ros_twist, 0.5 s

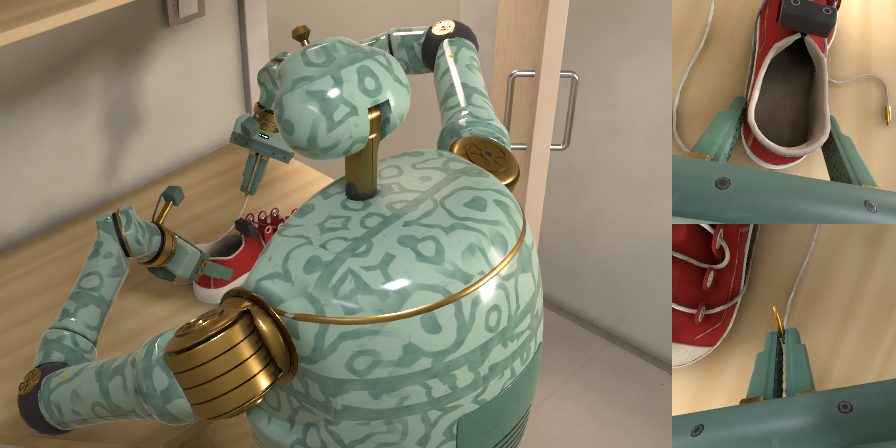R 544 -254 94, 13 36 -93, 85 45 29, 5. L 464 -82 59, -4 -74 -67, -100 6 0, 63. Base. Camera -557 746 1041, 55 -61 -57, -75 -66 -1

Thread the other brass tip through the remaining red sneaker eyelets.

right_twist: {linear: {x: -0.041, y: -0.028, z: -0.009}, angular: {x: -0.51, y: -0.09, z: 1.28}}
right_gripper: {position: 0.000}
left_twist: {linear: {x: 0.000, y: 0.000, z: 0.000}, angular: {x: 0.00, y: 0.00, z: 0.00}}
left_gripper: {position: 0.054}
cmd_vel: {linear: {x: 0.000, y: 0.000}, angular: {z: 0.000}}
